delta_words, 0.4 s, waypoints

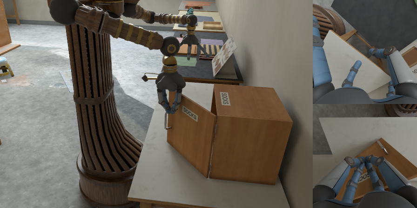R 75 588 1084, 6 100 -1, 80 -4 60, 1, tips 0 -11 180, 12 0 181, 1 10 180, -11 0 181. L 268 676 2107, 0 100 0, 18 0 98, 40, tips 0 30 179, 146 0 158, 0 -29 179, -145 0 158. Base. Camera 1655, 1 46 89, 100 -2 0

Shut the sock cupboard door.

R right 62 away 50 tipnear 2 tipright 16 close 1t500506497i491500496m501492496r509500495 L right 0 tipaway 0 close 1t500500500i500500500m500500500r500500500 B500500500
